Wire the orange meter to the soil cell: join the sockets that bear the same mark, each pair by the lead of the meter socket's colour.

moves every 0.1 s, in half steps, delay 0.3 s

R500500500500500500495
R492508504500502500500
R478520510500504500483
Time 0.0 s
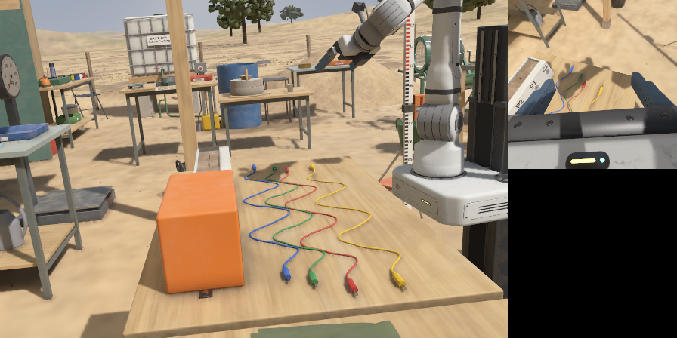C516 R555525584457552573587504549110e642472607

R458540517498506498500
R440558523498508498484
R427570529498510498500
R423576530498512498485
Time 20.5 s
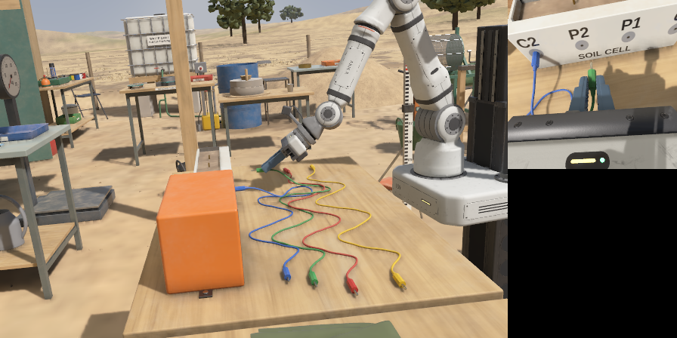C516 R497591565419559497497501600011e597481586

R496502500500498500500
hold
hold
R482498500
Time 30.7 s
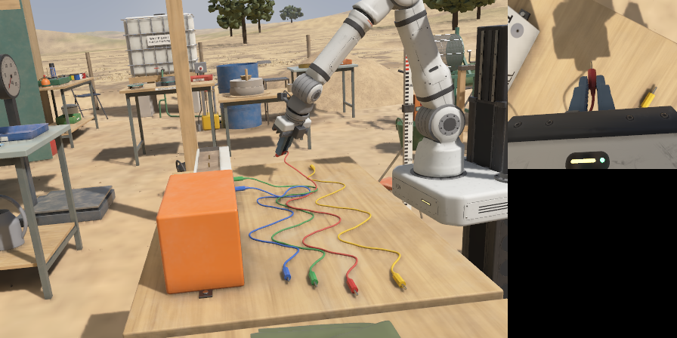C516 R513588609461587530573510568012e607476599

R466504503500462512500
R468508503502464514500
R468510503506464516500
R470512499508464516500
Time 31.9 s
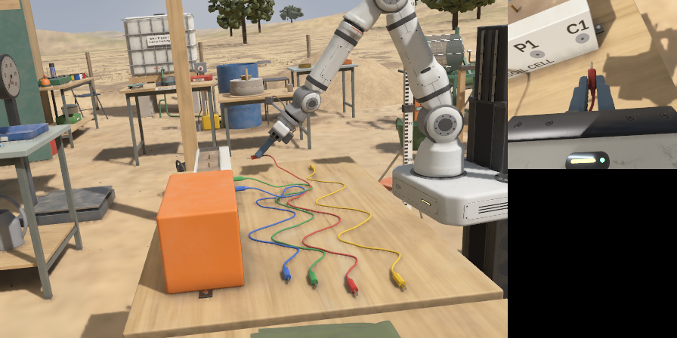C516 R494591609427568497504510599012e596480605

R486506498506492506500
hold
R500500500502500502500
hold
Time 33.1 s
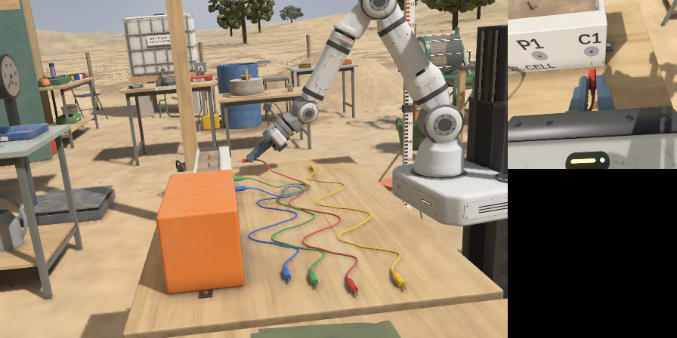C516 R487593609421560493492500600012e589483606

R480500498
R480500498
R478500498
R474500497
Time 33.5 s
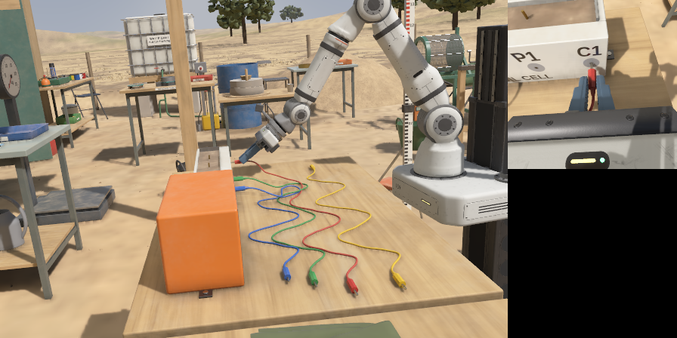C516 R482593608421561493492500600012e586485606

R474500497
R472498497
R472498497
hold
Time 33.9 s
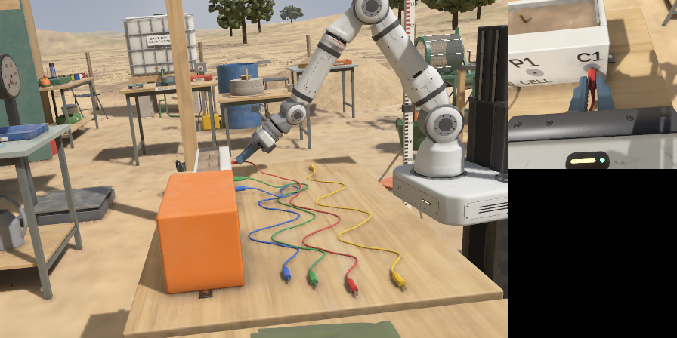C516 R479593608421562494492500600012e585486606

hold
hold
R492498500
R502498500
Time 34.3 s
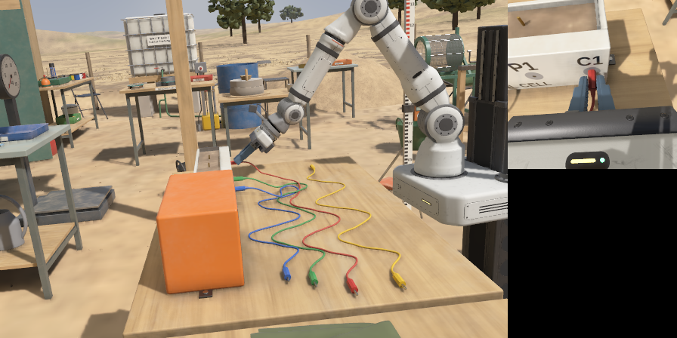C516 R479593608422562494492500600012e584486606

R504498500
hold
hold
R504498500500500500521
hold
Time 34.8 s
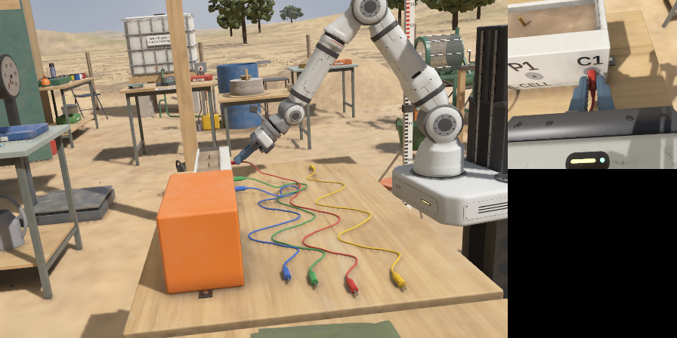C516 R479593608421561494492500600012e584486606

hold
hold
hold
hold
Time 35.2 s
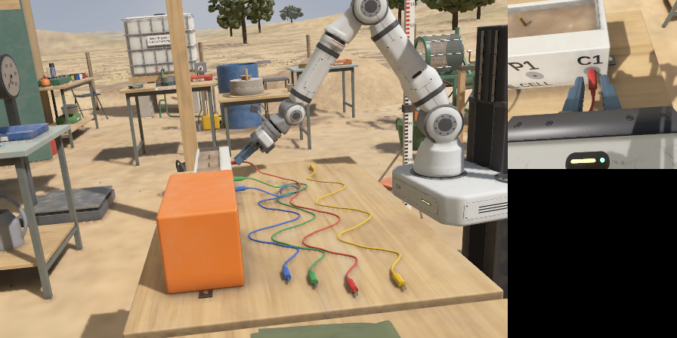C516 R479593608421561494492500600032e585486606

R506490500
R516476502
R528460503494506496500
R536454503486518490500
R540456501480528484500
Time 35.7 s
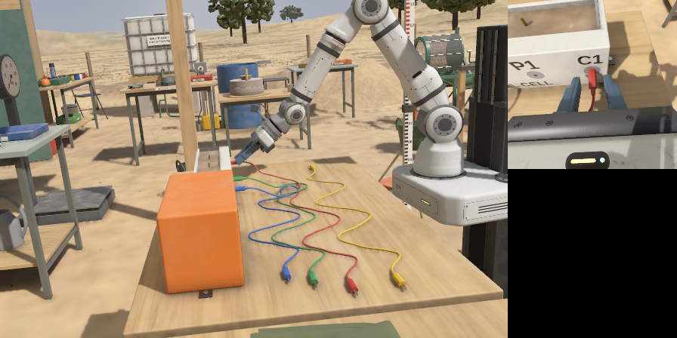C516 R480591608421561494492500600033e587485606

R546462497480532482500
R552468493480532482500
R556476489482534482500
R560482487484534480500
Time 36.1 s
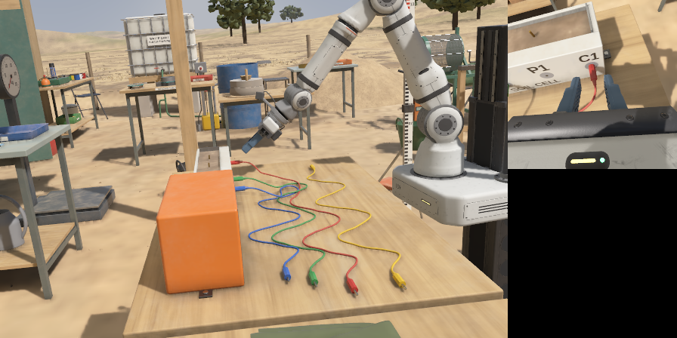C516 R488583609426567499508511599033e599479604

R560488483488536482500
R562494481490536482500
R564498481494538484500
R566504479494540484500
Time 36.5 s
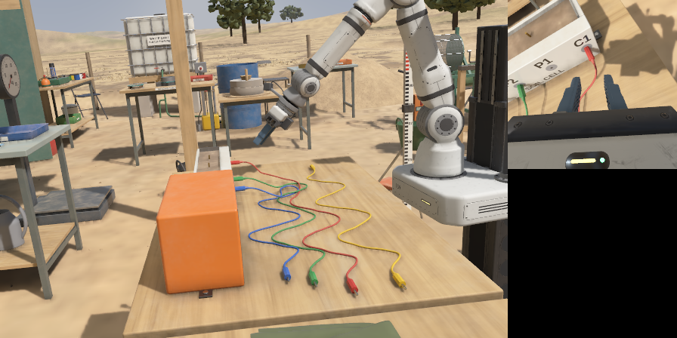C516 R500579606436576507533519592033e610475601

R566506479498540486500
R566510479500540488500
R566514481506540490500
R566516481510540492500
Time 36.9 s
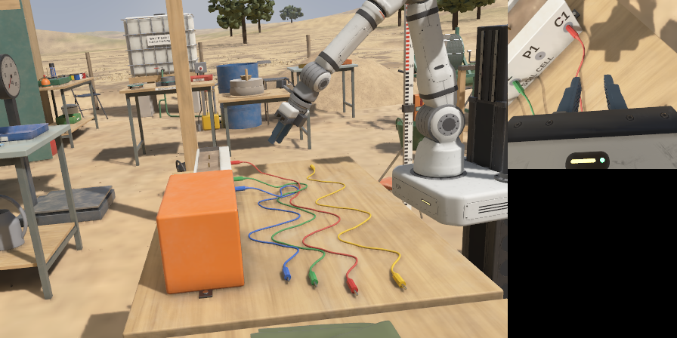C516 R513579602447583520558518580033e617473599

R566518481514538492500
R564522483518536496500
R562524485522534500500
R560526491526532503500
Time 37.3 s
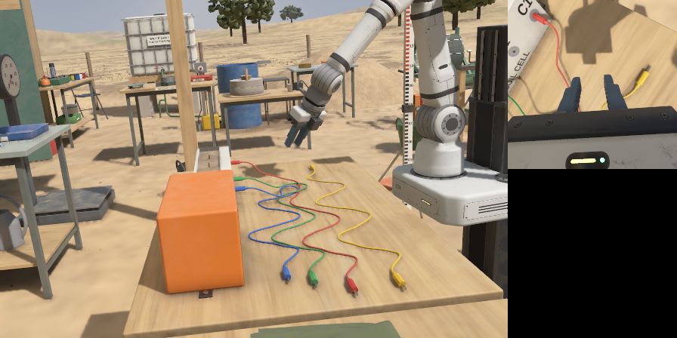C516 R526582598460584538578510562033e619473596

R556528495530528505500
R546526503532524507500
R534526513530522507500
R520520520522520506500
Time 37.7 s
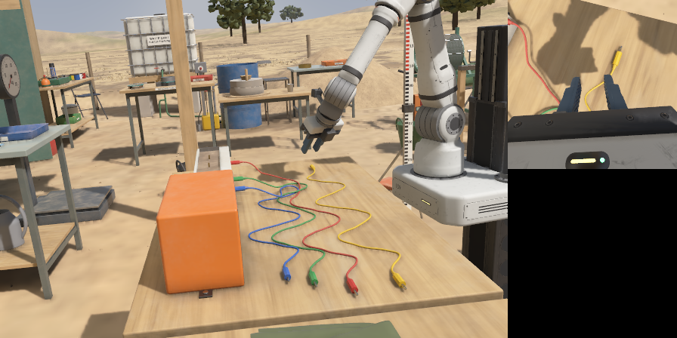C516 R539587596469574559590502544033e613475589

R510516520514514504500
R504510514508508502500
hold
hold
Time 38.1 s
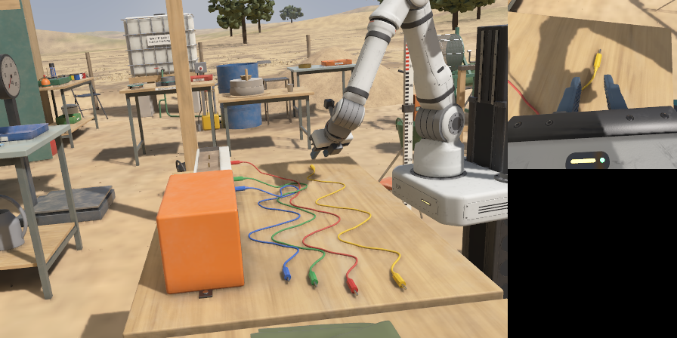C516 R543591599475562574595500532033e605479582

hold
R493514526500516500500
R487530550500530500500
R481544564500534500500
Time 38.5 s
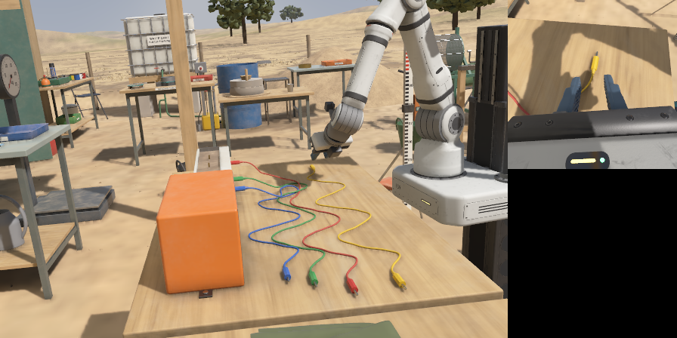C516 R544592600476561575595500531033e603479582

R485546558500526500500
R491540546500516502500
R493532530
R498522514
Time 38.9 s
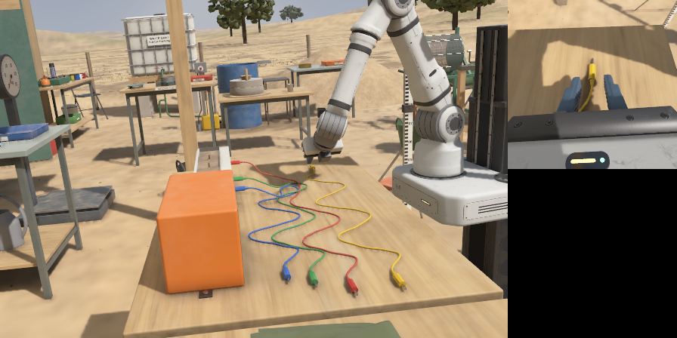C516 R541599610491561579599500511033e591484583

R500516506
R500510502
hold
hold
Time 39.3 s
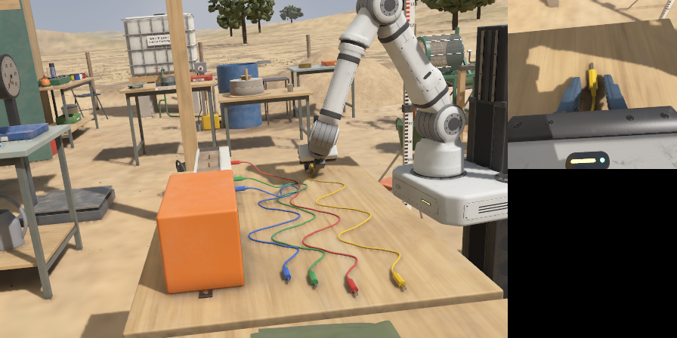C516 R540605615493561579600500509033e586487583

R500504502500500498467
hold
hold
hold
hold
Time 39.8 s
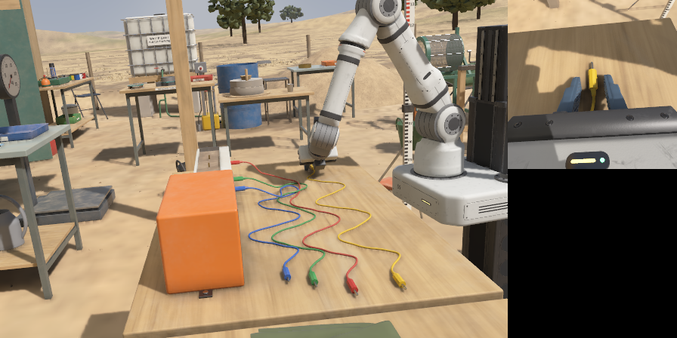C516 R540605615493560579600500509032e585487583

hold
hold
hold
R504496502
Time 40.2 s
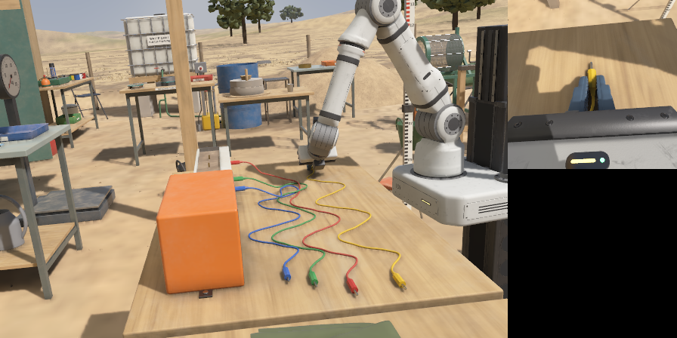C516 R539605615493560579600501509011e585487583

R504480502498496500500
R498464500500488502500
R492456496500474506500
R486456494500464506500
R482456490500458508500
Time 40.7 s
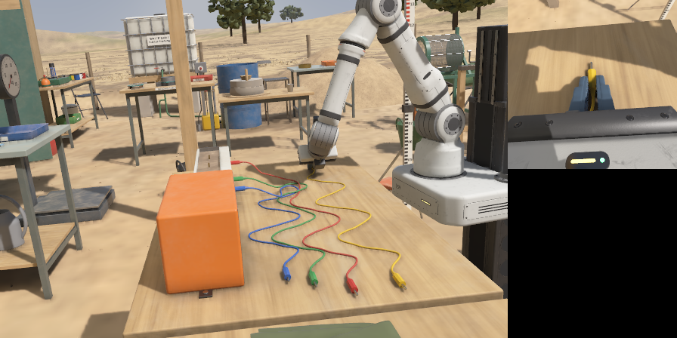C516 R540602615491561579599500510011e589485584

R478458488502458508500
R472462481502458508500
R466468477502460508500
R463472473502460506500
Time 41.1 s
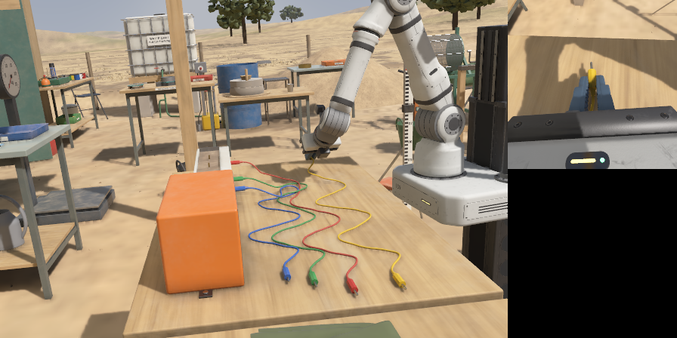C516 R537593613470560574594505534011e602479588

R459478469502458504500
R457482467504458502500
R455488465506458500500
R451492465506458500500
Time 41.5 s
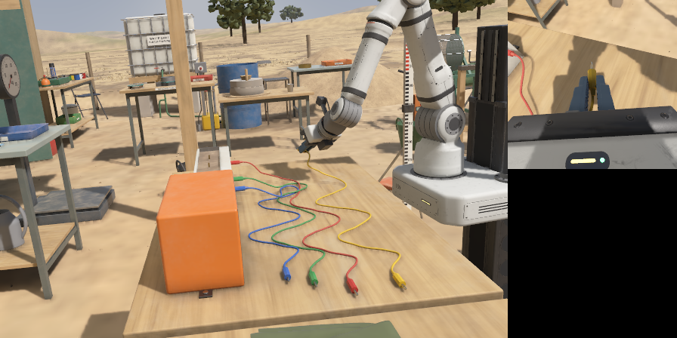C516 R530587609448557564580508559011e609476590

R451496465506458498500
R451500465508460496500
R449504463508460496500
R449508465510460494500
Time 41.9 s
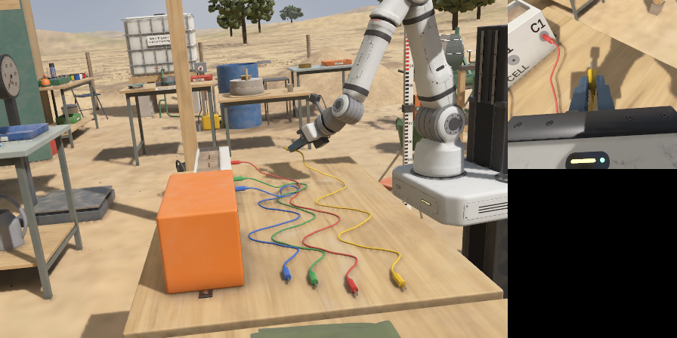C516 R520585602431554548560505580011e610476592

R451512467510460494500
R451514467512460492500
R451518471512462492500
R448518475514462492500
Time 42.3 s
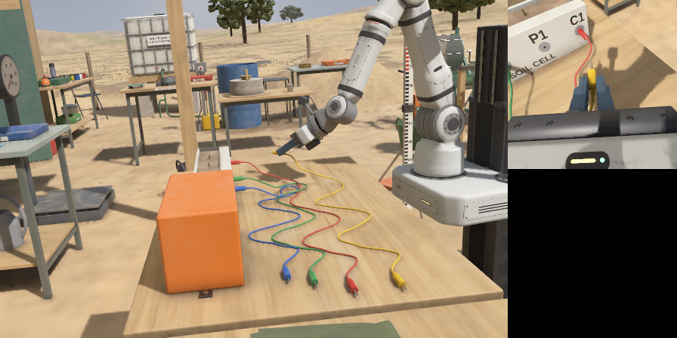C516 R510586595422554531536498593011e605477592

R452522479514464492500
R454522483514466490500
R462520489512474492500
R472516493508482494500
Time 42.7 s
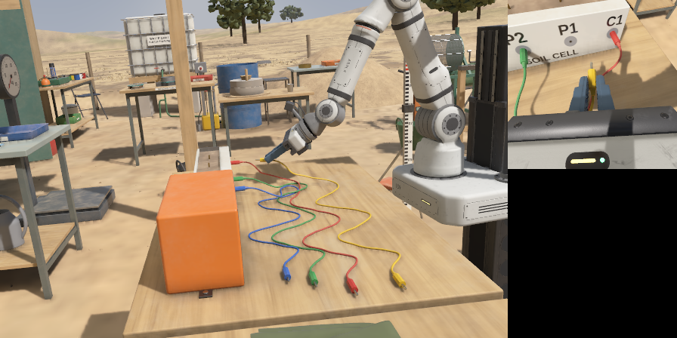C516 R500589589419556516510487599011e598480592

R482510496504490498500
hold
hold
R502498500500500500500
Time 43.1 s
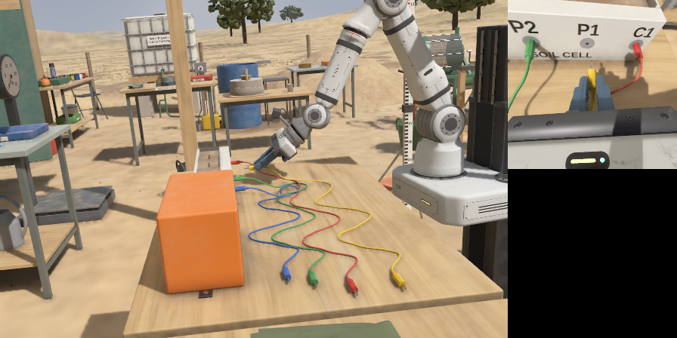C516 R493593587420560507493479598011e592482593

hold
R496500500
R478498498
R462496493
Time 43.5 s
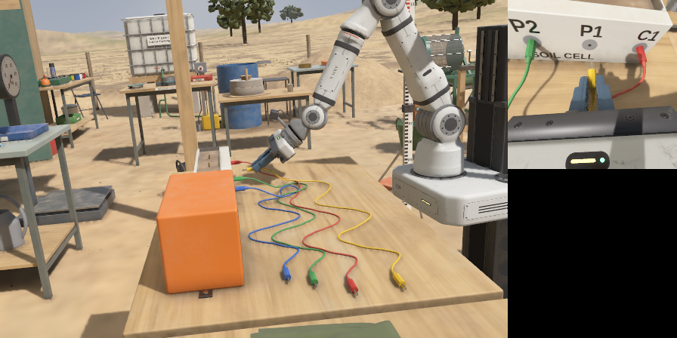C516 R492593587420560506492479597011e592482593

R460494493
R470498495
R478498500
R480498500
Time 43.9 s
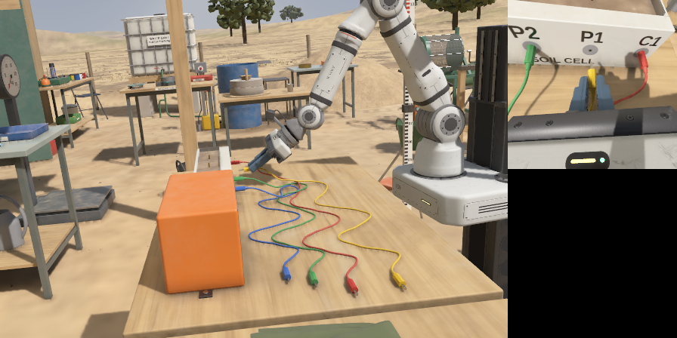C516 R487593586420560506492479597011e589484592

R480500500
R478500498
R474500497
R474498497
